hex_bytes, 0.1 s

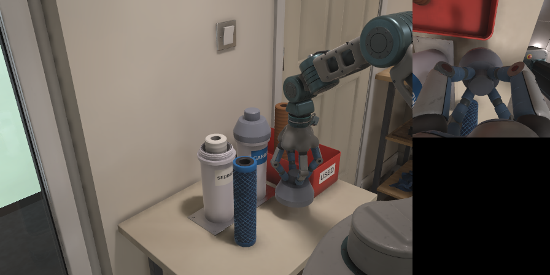R 228 586 948, 0 100 0, 8 0 -100, 38, tips 0 -28 156, 28 0 156, 0 29 156, -29 0 157. Camera 716, -2 43 90, 100 5 0

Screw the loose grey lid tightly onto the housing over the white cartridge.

7C08356D180B7FC7B3D99800800800800800800800800800800800800
